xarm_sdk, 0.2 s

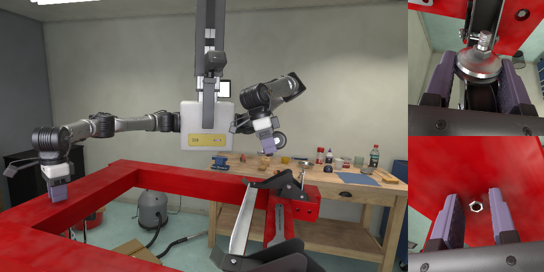R 657 -486 1286, 0 0 -100, -73 -68 1, 30. L 606 174 1429, 13 33 -93, -94 35 0, 44. Base. Camera 1315 -82 1607, -98 5 -20, 5 100 3
right.set_servo_cartesian([657.0, -486.3, 1286.0, 179.7, 0.0, -46.9])
right.set_gripper_position(268)
left.set_servo_cartesian([606.0, 174.2, 1429.1, -180.0, 21.0, -110.5])
left.set_gripper_position(395)
base.move(0.0, 0.0, 0.0)

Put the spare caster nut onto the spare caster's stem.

right.set_servo_cartesian([656.8, -486.2, 1283.8, 179.7, 0.0, -47.0])
left.set_servo_cartesian([606.5, 173.9, 1429.7, -179.9, 21.0, -110.5])
left.set_gripper_position(305)
base.move(0.0, -0.1, 0.0)
